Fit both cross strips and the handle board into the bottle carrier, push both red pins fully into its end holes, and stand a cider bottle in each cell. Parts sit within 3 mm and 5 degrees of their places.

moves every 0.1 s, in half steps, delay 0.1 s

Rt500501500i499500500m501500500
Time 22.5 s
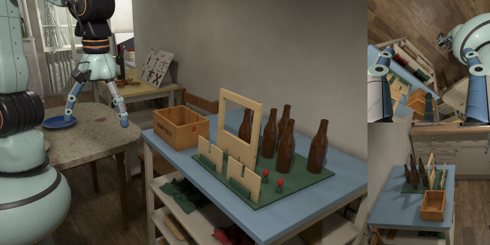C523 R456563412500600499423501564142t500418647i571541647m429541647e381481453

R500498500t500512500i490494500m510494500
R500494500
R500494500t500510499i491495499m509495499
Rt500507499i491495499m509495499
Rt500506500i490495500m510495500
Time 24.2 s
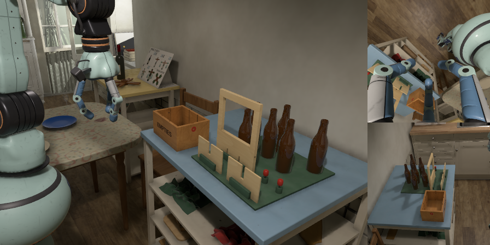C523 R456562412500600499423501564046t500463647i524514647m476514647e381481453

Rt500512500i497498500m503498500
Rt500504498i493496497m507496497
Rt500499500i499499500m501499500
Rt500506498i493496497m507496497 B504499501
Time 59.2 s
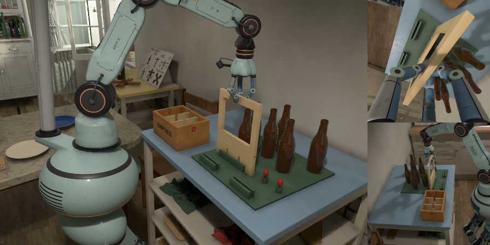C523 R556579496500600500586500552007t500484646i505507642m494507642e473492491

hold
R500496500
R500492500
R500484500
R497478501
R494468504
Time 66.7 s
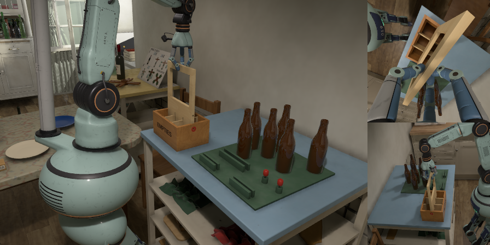C523 R502565556499600500584501554007t500484646i505507642m494507642e444483496

R501510498
R500504500
hold
R500500500
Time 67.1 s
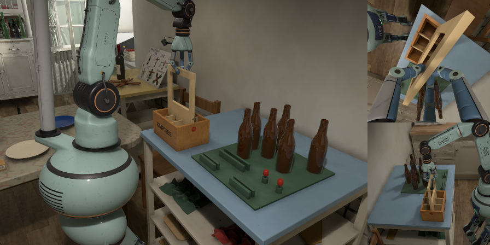C523 R502568556499600500584501554007t500484646i505507642m494507642e444483496

hold
hold
R500506500
R500516500
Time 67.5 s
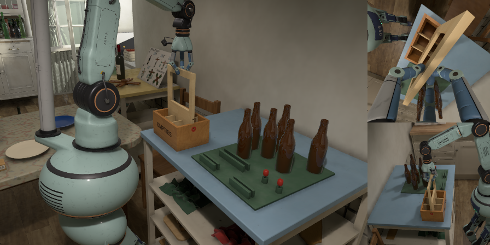C523 R502569556499600500584501554007t500484646i505507642m494507642e444483496

R498530499
R498540499
R500536500
R500528500
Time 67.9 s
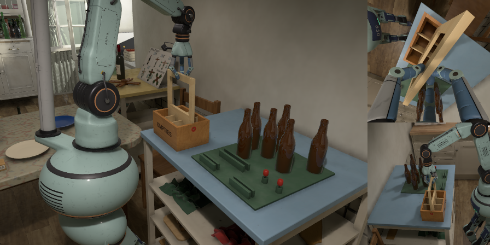C523 R501575556499600500584501554007t500484646i505507642m494507642e445484497

R500518500
R498508499
hold
R500502500
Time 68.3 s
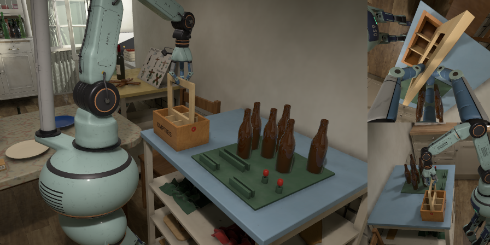C523 R501579556499600500584501554007t500484646i505507642m494508642e446484498

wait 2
R500498500
hold
Ri476481476
hold
R500500500t500518490i484488487m516488488
Rt500503498i497498498m503498498
Rt500498500i502501500m498501500
Rt500497500i504502500m496502500
Rt500495500i508503501m493502501
Rt500494501i511503503m491502503
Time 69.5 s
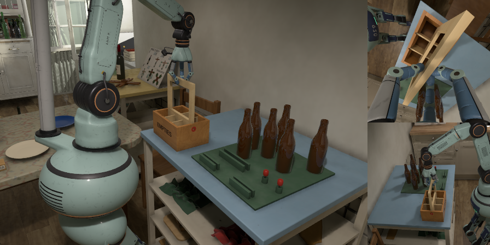C523 R502579556499600500584501554012t500481646i507509643m492509642e446484498

Rt500497500i511502503m490502503
Ri508501503m493502503
hold
Rt500500501
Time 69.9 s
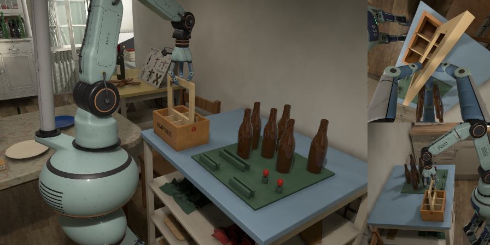C523 R501579556499600500584501554028t500476646i518512646m482511645e446484498

Rm498500501
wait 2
R500494500
R501484498
R505468494498498499500
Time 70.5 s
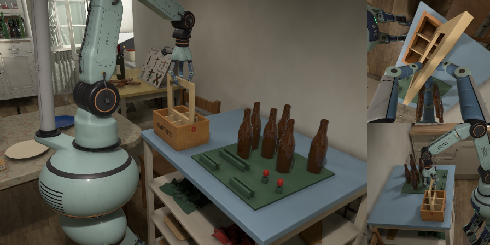C523 R502578556499600500584501554031t500476647i520512646m479512647e446484498

R514456484497498497500t500498500i502501500m498501500
R534454463494498493500
R553462441494498489500i502501500
R567476420491498485500
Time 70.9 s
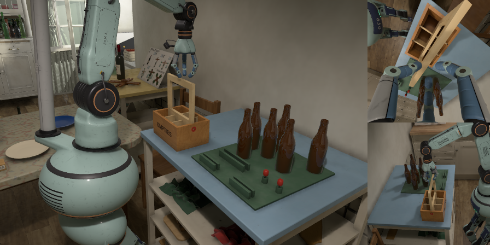C523 R507569550503600498583499555034t500475647i522512647m478512647e444483496

R572488409490498484500
R571502407491498485500
R571514400491498485500
R566528402490498484500
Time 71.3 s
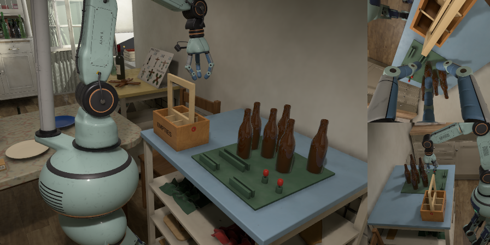C523 R523568530514599492582493557035t500474647i522513647m478513647e443482492

R565542404491500485500
R564554412493502486500
R563564414492502488500
R562572421494504489500
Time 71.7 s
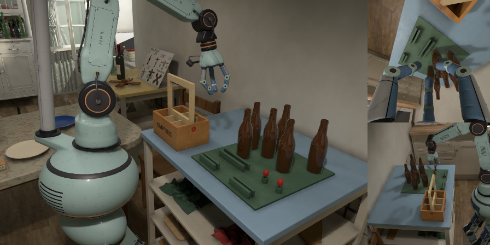C523 R538577509523596487581488557035t500474647i522513647m477513647e446483492

R563574423496506489500
R563576423497506492500
R565574424498508495500
R567574425498510495500
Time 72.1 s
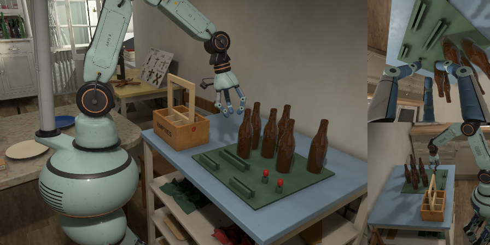C523 R552593492527595484583485554035t500474647i522513647m477513647e460486493

R566574427498510495500
R567574425500510496500
R567574425500512496500
R562572429499512497500
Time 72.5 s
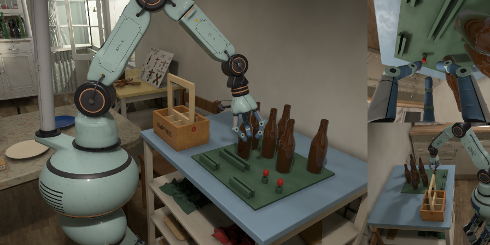C523 R567609476528594481587484547035t500474647i522513647m477513647e479495490

R557570438501512498500
R540558455501508498500
R524542471499506497500
R512524488
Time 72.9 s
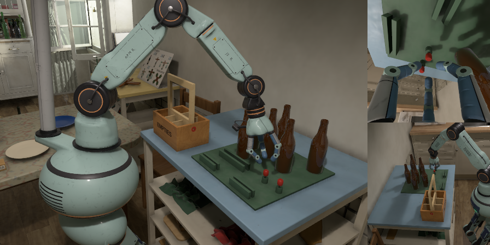C523 R577622463527594479590483540035t500474647i522513647m477513647e494506484

R503512497500500500500
hold
hold
hold
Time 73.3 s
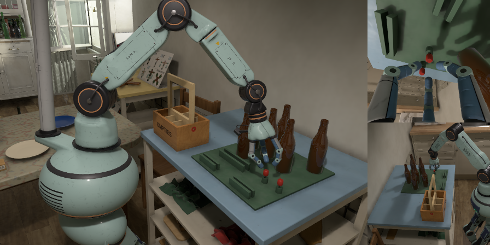C523 R578625462527594479590483540035t500474647i522513647m477513647e497508483

R500504500
R500510500
R500520500
R500528500
R500530500
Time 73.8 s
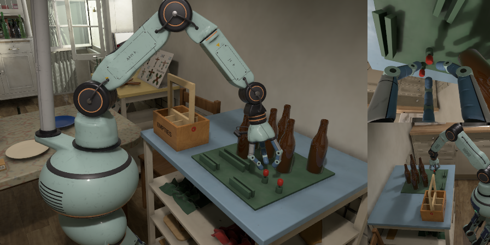C523 R578627462527594479590483540035t500474647i522513647m477513647e498509483

R500528500
R500520500
R499514502
R499506502
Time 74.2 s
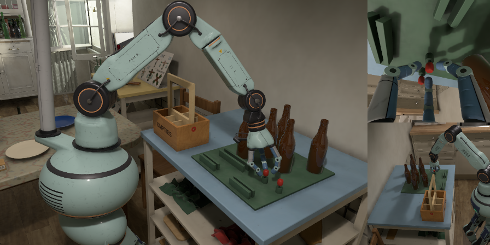C523 R578633462527594479590483540035t500474647i522513647m477513647e501512483

R500502500
hold
Rt500513500i490494500m511494500
hold
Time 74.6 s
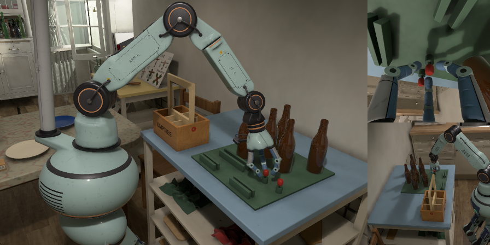C523 R578634463527594479590483540035t500475647i522513647m478513647e502513483

Rt500512500i489494500m511494500
Rt500505499i495497499
Ri496498497m505497497
Rt500507496i492495495m509495494
